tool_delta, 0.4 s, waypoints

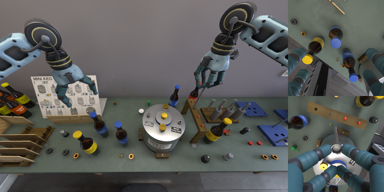R 247 267 335, 0 100 0, 31 0 -95, 11, tips 18 -13 131, 19 15 131, -19 7 130, -19 -5 130. L -259 297 298, 0 100 0, 75 0 66, 86, tips 19 51 131, 19 -51 131, -19 -51 131, -19 51 131. Base. Head 0 45. Camera 1369, 0 71 70, 100 0 0

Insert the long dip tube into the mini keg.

R471520492500499417489t500508497i500487495m500487494r500513493 L500500500t500501500i500500500m500501501r500499500 B500500500
